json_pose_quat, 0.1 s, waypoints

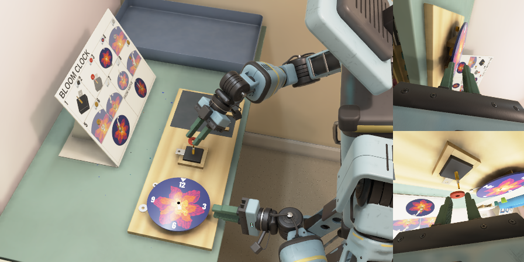R 503 -69 903, 48 49 -73, -71 70 0, 27. L 379 153 866, 97 -9 -21, 21 -3 98, 19. Base. Camera 301 901 2031, 13 -66 -74, -97 -23 3
{"right": {"position": [0.503, -0.069, 0.903], "rotation": [0.338, -0.358, 0.859, 0.142], "gripper": 0.027}, "left": {"position": [0.379, 0.153, 0.866], "rotation": [0.463, 0.579, 0.521, 0.423], "gripper": 0.019}, "base": [0.000, 0.000, 0.000]}

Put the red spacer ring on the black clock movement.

{"right": {"position": [0.503, -0.066, 0.896], "rotation": [0.340, -0.359, 0.858, 0.143], "gripper": 0.000}, "left": {"position": [0.380, 0.152, 0.866]}, "base": [0.000, 0.000, 0.001]}
